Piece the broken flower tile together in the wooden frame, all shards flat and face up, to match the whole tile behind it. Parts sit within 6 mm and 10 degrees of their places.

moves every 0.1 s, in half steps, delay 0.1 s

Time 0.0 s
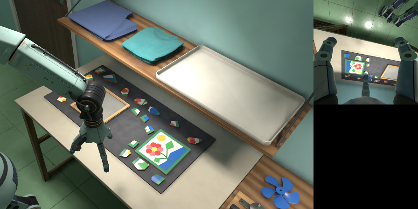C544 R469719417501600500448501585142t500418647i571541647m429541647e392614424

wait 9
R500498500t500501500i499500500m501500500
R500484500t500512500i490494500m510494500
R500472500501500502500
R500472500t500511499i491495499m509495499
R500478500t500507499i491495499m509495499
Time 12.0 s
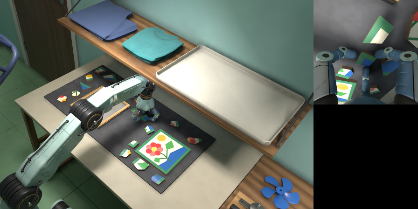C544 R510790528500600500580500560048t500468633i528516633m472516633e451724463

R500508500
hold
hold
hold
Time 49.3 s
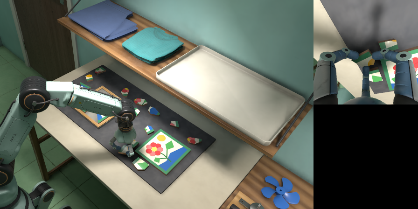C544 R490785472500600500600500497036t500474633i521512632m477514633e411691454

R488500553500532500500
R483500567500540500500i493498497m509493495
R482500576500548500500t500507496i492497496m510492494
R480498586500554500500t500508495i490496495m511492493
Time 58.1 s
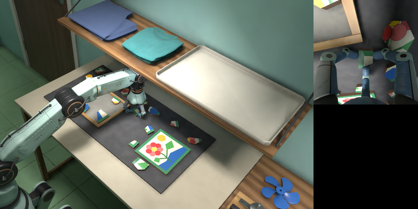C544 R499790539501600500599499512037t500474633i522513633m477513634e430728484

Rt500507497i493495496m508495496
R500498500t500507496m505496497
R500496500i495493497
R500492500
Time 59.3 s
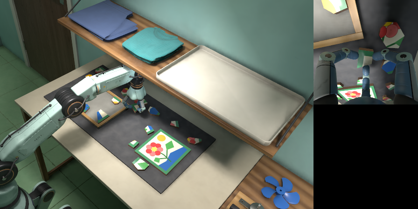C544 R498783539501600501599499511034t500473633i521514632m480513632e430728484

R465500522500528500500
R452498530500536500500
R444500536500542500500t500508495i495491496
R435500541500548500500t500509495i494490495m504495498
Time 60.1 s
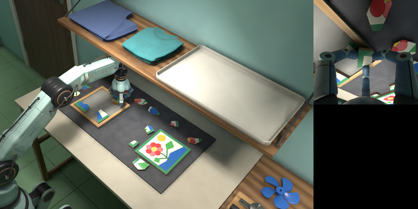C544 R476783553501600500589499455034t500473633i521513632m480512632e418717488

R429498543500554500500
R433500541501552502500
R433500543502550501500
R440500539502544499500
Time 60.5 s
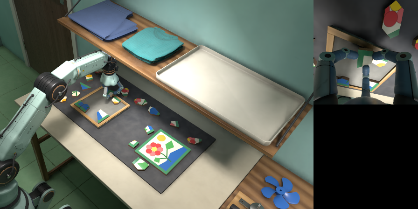C544 R461783563501600500564500424034t500473633i521513632m480512632e411715491

R450500530500536500500
R465500522501528502500
R479500514501518502500
R490500507500508500500t500509495i495490496m502495499
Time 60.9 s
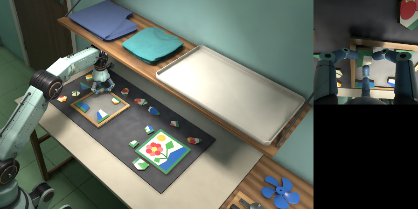C544 R450783570501600501540501409034t500473633i521513632m480512632e406714494

Rt500508495i496492496m500496499
hold
Rt500509495
Rt500510495
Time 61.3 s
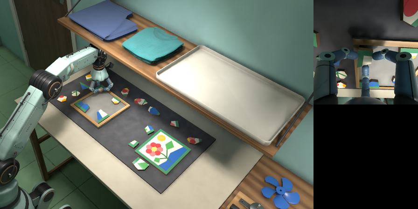C544 R448783571501600501537501407034t500473633i521513632m479511632e406714495

hold
hold
R501500498500494500500
R503502497500488500500
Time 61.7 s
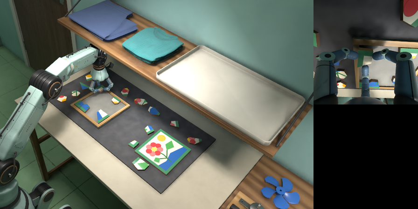C544 R448783571501600501537501407035t500473633i521513632m479511632e406714495

R503504497500488500500
R501506498500492500500
R501504498500496500500
R500504500
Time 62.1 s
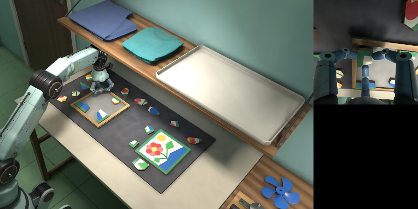C544 R449784570501600501544501410035t500473633i521513632m479511632e406714494

R500506500
R500510500
R500512500
R500512500
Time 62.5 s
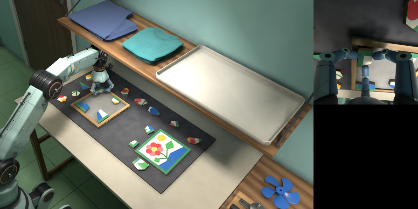C544 R449785570501600501545501410035t500473633i521513632m479511632e406714494

R501508502
R499502504
R499500504t500509495m502498499
hold
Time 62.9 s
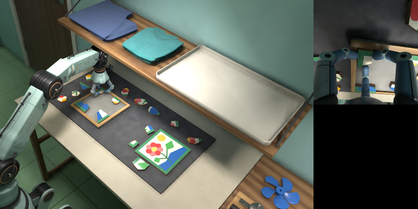C544 R449787571501600501545501410035t500473633i521513632m479511632e406715495

hold
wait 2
Rt500505497i498496498m501499499
R500498500t500499500i499500500m501500500
R500494500t500498500i502501500m498501500
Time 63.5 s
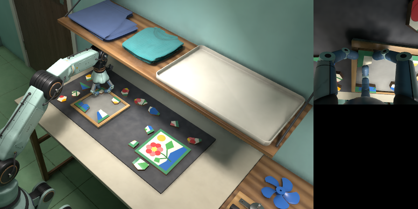C544 R449787571501600501545501410035t500473632i521513632m479511632e406715495

R502488499t500495500i504502500m496502500
R504484499t500493502i508504503m491505503
R507482496
R512486490t500497502i505502503m495504503
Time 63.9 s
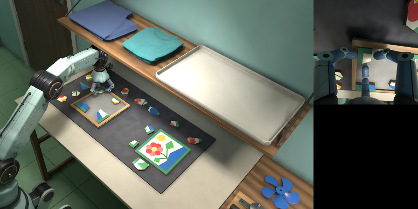C544 R449785571501600501545501410043t500469633i525515633m475513633e406715495

R521492486
R537496475500498500500
R554500464i501500500
R570500452500498500500
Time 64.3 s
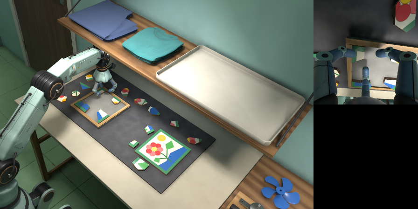C544 R454782567501600501545501411052t500466635i529517636m470517636e408714493

R576500444500498500500
R581500434500496500500t500499501
R586502428500496500500
R584502429500498500500
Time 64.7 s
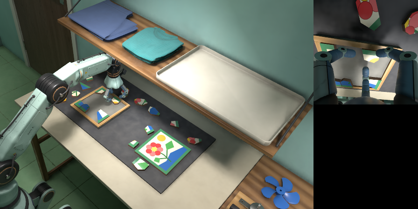C544 R471782555500600501547501412053t500466635i530517636m470517636e415714488

R584500427500496500500
R581500426
R581502424499498498500
R578512422499496498500
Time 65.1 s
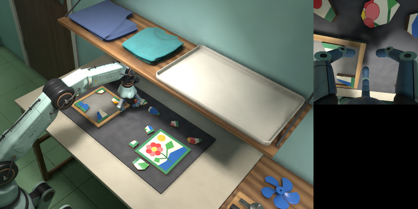C544 R489782539500600502549501413053t500465636i530517636m471517636e423716481

R576518421
R568514425500498500500
R565506426498498501500
R555500435500496500500
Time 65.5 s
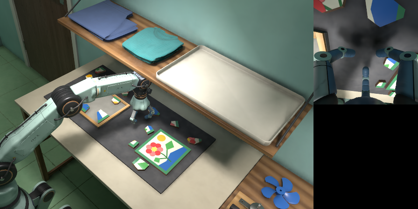C544 R505785522500600502551501414053t500465636i530517636m471517636e431719475

R543502447
R528500465
R516500481
R506500492
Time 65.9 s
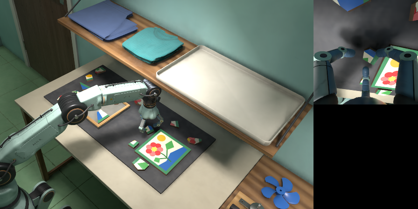C544 R514785510500600502553502415053t500465636i530517636m471517636e437723470

hold
hold
hold
hold
R502508499
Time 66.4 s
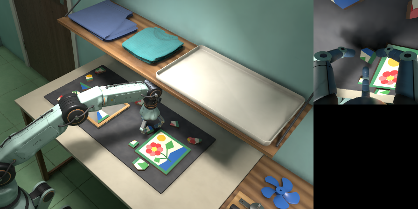C544 R515786509500600501553501415053t500465636i530517636m471517636e437723470

R502516499498500499500
R502520499
R500518500500500500500
R498514501
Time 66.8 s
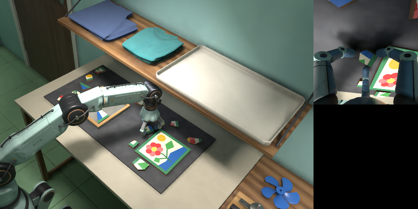C544 R516789509501600500553500415053t500465636i530517636m471517636e437724470

R500510500
hold
hold
hold
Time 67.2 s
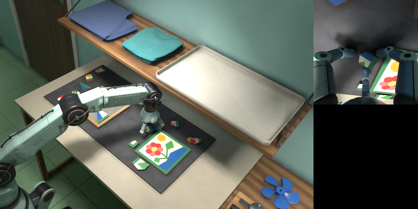C544 R516791509501600501553500415053t500465636i530517636m471517636e437724470

Rt500506497i496498497m504498497
hold
Ri496498497
Ri497498499m503498499
Ri499500500m501499500
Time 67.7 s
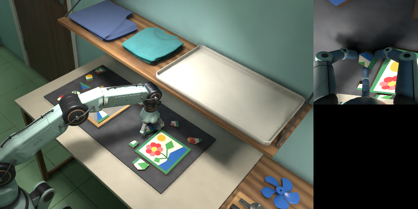C544 R516791509500600501553500415045t500471633i527515633m474515633e437724470

hold
Rt500498501i497499499m503499499
Rt500501500i493496497m507497497
Rt500504498i489494494m511494494
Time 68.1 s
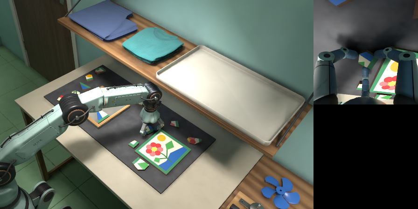C544 R516791509500600501553500415044t500470633i526515633m474514633e437724470

Rt500506497i488494493m512494493
Ri489496494
Rt500503499m512496494
R500498500
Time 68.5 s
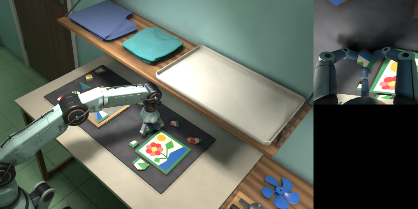C544 R516791509500600501553500415040t500473632i526512632m475512632e437724470

R500496500
R500492500
R500486500
R498480501
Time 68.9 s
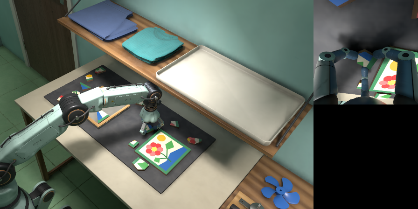C544 R516789509500600501553500415040t500473632i526512632m475512632e437724470

R496478501m512497494
R493482504500496500500
R491492505500486500500
R482498509500474500500
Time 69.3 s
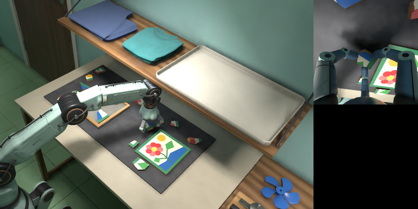C544 R514785510501600501555500416040t500473632i526512632m475512632e436722470

R471500514500464500500i488496494
R458498520500452500500
R449500525500442500500
R445500528500436500500
